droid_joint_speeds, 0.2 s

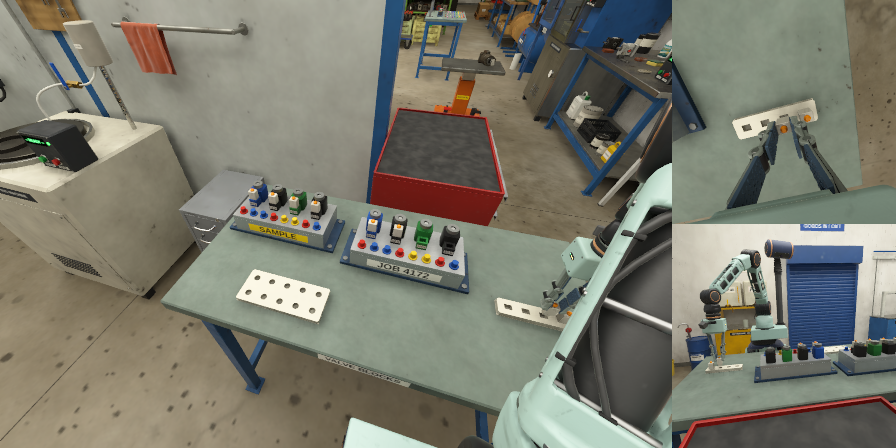R joints 11 32 -22 103 15 48 -41, 458 -236 73, 0 0 -100, -1 -100 0, 23. Torso joints 399. Base. Head 17 44. Camera -1 159 640, 69 21 -69, 29 -96 0

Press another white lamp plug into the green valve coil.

[-0.11, -0.31, -0.09, -0.16, -0.18, 0.45, 0.18, 0.91, 0.000, 0.000, 0.000, 0.00, 0.00, 0.00]
